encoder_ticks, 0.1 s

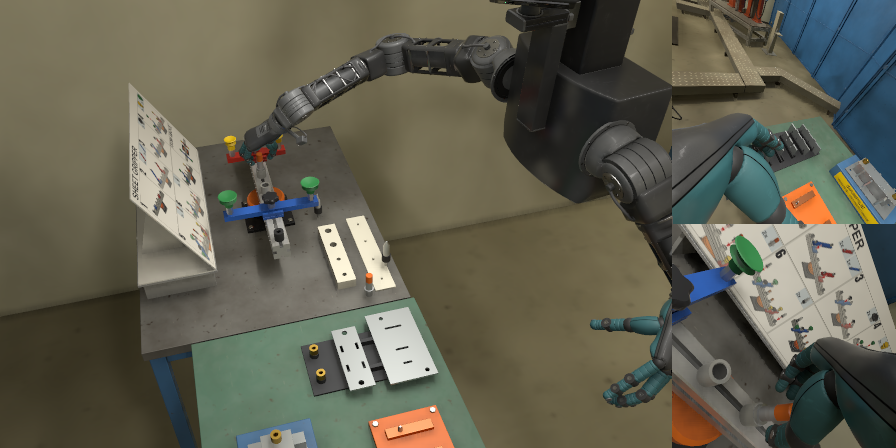R joints 56 66 -63 92 37 -67 31, 603 -503 187, -7 -41 -91, 99 -12 -2, 38, tips 14 21 125, 24 73 125, 6 73 125, -10 40 66. L joints -21 37 74 135 66 -97 76, 327 542 403, 64 -45 -62, -40 -89 24, 96, tips 15 12 123, 21 -106 124, 4 -106 125, -13 -107 122. Torso joints 407. Base. Camera 908 959 1202, -26 -71 -65, -93 36 -3
2681,2801,1336,3097,2471,1287,2402,38,14,21,125,24,73,125,6,73,125,-10,40,66,1805,2468,2891,3581,2804,949,2912,96,15,12,123,21,-106,124,4,-106,125,-13,-107,122,407,0,0,2048

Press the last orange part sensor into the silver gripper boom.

2693,2786,1343,3164,2455,1223,2420,38,15,20,125,24,73,125,6,73,125,-10,40,66,1805,2469,2891,3580,2804,949,2911,96,15,12,123,21,-106,124,4,-106,125,-13,-107,122,407,0,0,2048
